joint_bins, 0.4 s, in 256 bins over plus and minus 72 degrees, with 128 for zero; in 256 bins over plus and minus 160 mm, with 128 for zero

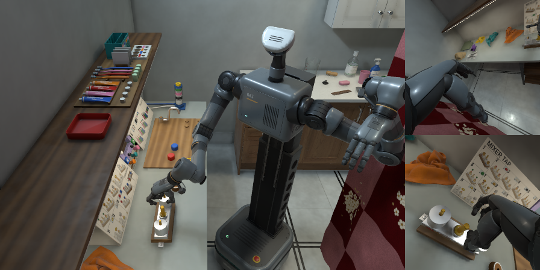R joints 29 13 -35 85 -10 -97 84, 614 -143 134, 1 1 -100, 68 -73 0, 24, tips 17 19 107, 26 74 109, 6 44 77, -13 40 66. L joints -24 67 89 135 107 -114 23, 266 441 545, 0 0 -100, -100 0 0, 96, tips 17 13 122, 29 -106 123, 6 -107 125, -18 -107 121. Torso joints 775. Base. Camera 1125 593 1158, -58 -56 -60, -69 72 0

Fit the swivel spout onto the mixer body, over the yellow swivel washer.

128 128 128 128 128 128 128 78 128 123 134 129 134 136 128 130 138 128 128 128 128 128 128 128 128 128 128 255 128 128 128 128 128 128 128 128 128 128 128 128 128 128 128 128
